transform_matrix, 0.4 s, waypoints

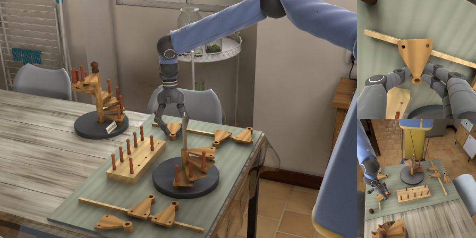R 917 -237 792, -14 14 -98, -87 -49 6, 27, tips 0 -25 176, 15 26 178, -15 24 177. Base. Camera -166 1087 1735, 55 -69 -46, -79 -61 -3
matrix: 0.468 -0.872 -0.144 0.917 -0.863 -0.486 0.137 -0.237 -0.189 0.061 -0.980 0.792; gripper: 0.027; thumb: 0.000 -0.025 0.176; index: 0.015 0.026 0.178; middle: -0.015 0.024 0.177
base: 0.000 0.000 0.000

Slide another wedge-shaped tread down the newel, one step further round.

matrix: 0.393 -0.910 -0.133 0.901 -0.899 -0.411 0.150 -0.218 -0.191 0.061 -0.980 0.852; gripper: 0.012; thumb: 0.000 -0.019 0.175; index: 0.015 0.020 0.176; middle: -0.015 0.021 0.177
